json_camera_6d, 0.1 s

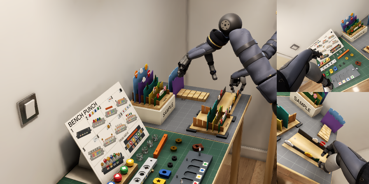R 544 -8 1962, 4 90 43, -90 -16 41, 9, tips 15 30 124, 15 64 126, 7 43 74, -10 40 66, -21 40 59. L 215 -63 1274, 4 90 43, 89 16 -42, 96, tips 15 12 123, 21 -106 124, 4 -106 125, -13 -107 122, -28 -104 102. Base. Camera 929, -4 -90 -43
{"right": {"position": [0.544, -0.008, 1.962], "rotation": [-0.437, 0.406, -0.802, -0.899, -0.158, 0.409], "gripper": 0.009, "thumb": [0.015, 0.030, 0.124], "index": [0.015, 0.064, 0.126], "middle": [0.007, 0.043, 0.074], "ring": [-0.010, 0.040, 0.066], "little": [-0.021, 0.040, 0.059]}, "left": {"position": [0.215, -0.063, 1.274], "rotation": [0.447, -0.401, 0.800, 0.893, 0.156, -0.421], "gripper": 0.096, "thumb": [0.015, 0.012, 0.123], "index": [0.021, -0.106, 0.124], "middle": [0.004, -0.106, 0.125], "ring": [-0.013, -0.107, 0.122], "little": [-0.028, -0.104, 0.102]}, "base": [0.000, 0.000, 0.000]}

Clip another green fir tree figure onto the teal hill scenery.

{"right": {"position": [0.542, 0.009, 1.970], "rotation": [-0.439, 0.405, -0.802, -0.898, -0.161, 0.410], "gripper": 0.009, "thumb": [0.015, 0.031, 0.124], "index": [0.015, 0.064, 0.126], "middle": [0.007, 0.043, 0.074], "ring": [-0.010, 0.040, 0.066], "little": [-0.021, 0.040, 0.059]}, "left": {"position": [0.215, -0.062, 1.274], "rotation": [0.447, -0.401, 0.800, 0.893, 0.156, -0.421], "gripper": 0.096, "thumb": [0.015, 0.012, 0.123], "index": [0.021, -0.106, 0.124], "middle": [0.004, -0.106, 0.125], "ring": [-0.013, -0.107, 0.122], "little": [-0.028, -0.104, 0.102]}, "base": [0.000, 0.000, 0.000]}
